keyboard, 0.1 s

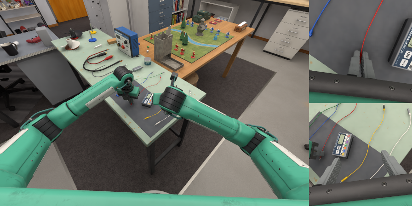R 44 470 434, -6 72 69, 100 8 0, 85. L -132 577 514, 4 99 13, 97 0 -26, 5. Camera 591, 0 75 66, 100 0 0

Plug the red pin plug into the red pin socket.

L> r2 x5
